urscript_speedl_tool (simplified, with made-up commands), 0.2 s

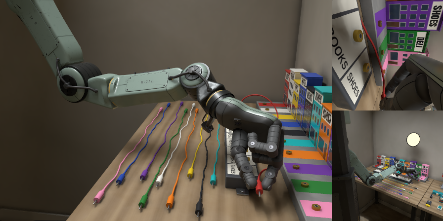R 163 274 495, -15 58 -80, 97 -9 -25, 0, tips 18 45 149, 21 69 151, 8 52 81, -13 49 72. Base. Camera 330, 0 28 96, 100 1 0

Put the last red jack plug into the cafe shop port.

speedl(in_tool([0.036, 0.011, -0.281, 0.09, 0.54, 0.21]), a=5)
rq_move(255)
set_thumb([-0.001, 0.008, -0.003])
set_index([0.000, 0.000, 0.000])
set_middle([0.000, 0.001, -0.012])
set_ring([0.000, 0.001, -0.010])
set_base([0.000, 0.000, 0.00])
